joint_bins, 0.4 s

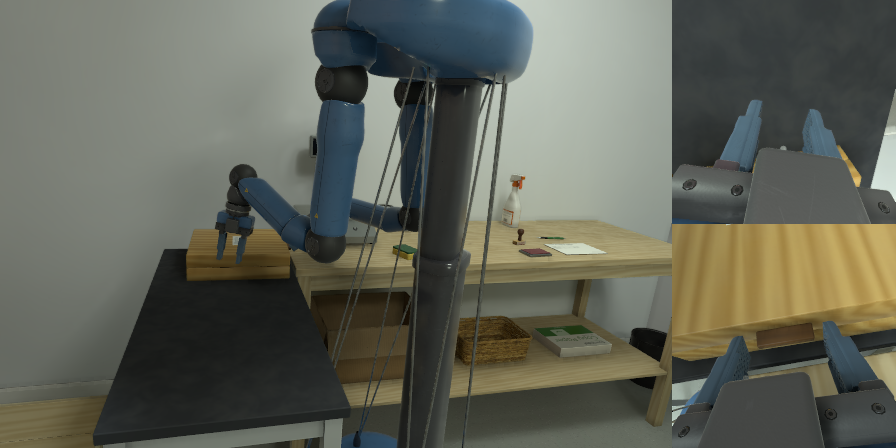R joints 17 -14 105 48 -67 -69, 467 -178 75, 58 53 -61, 67 -74 0, 73. L joints -9 -2 120 -10 -113 123, 419 196 132, 10 14 -99, 88 45 15, 42. Torso joints 819. Base. Camera -426 1112 553, 47 -85 -25, -86 -50 5

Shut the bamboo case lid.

156 118 171 129 85 134 199 128 129 127 128 128 128 115 128 128 128 128
